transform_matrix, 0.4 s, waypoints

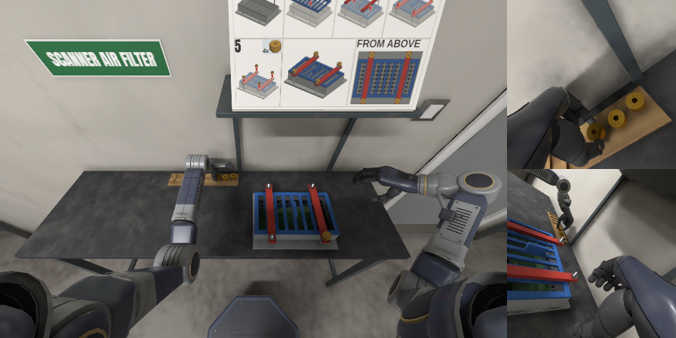R 453 -378 181, 21 31 -93, 53 76 38, 65, tips 15 7 124, 21 86 126, 4 87 125, -12 87 122, -28 89 109. L 639 173 33, 0 0 -100, -100 1 0, 12, tips 15 -27 124, 15 -63 125, 6 -45 63, -10 -42 56, -22 -42 51. Base. Head 0 49. Camera 112 -1 685, 66 0 -75, 0 -100 0
right matrix: -0.820 0.533 0.211 0.453 0.573 0.758 0.311 -0.378 0.006 0.376 -0.927 0.181; gripper: 0.065; thumb: 0.015 0.007 0.124; index: 0.021 0.086 0.126; middle: 0.004 0.087 0.125; ring: -0.012 0.087 0.122; little: -0.028 0.089 0.109
left matrix: -0.007 -1.000 0.003 0.639 -1.000 0.007 0.003 0.173 -0.003 -0.003 -1.000 0.033; gripper: 0.012; thumb: 0.015 -0.027 0.124; index: 0.015 -0.063 0.125; middle: 0.006 -0.045 0.063; ring: -0.010 -0.042 0.056; little: -0.022 -0.042 0.051
base: 0.000 0.000 0.000
head: 0.001 0.850

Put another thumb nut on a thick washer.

right gripper: 0.064; thumb: 0.015 0.006 0.124; ring: -0.013 0.087 0.122
left matrix: -0.134 -0.991 -0.002 0.603 -0.991 0.134 0.001 0.100 -0.001 0.002 -1.000 0.120; gripper: 0.000; thumb: 0.017 -0.041 0.121; index: 0.017 -0.051 0.122; ring: -0.011 -0.043 0.056; little: -0.021 -0.042 0.051
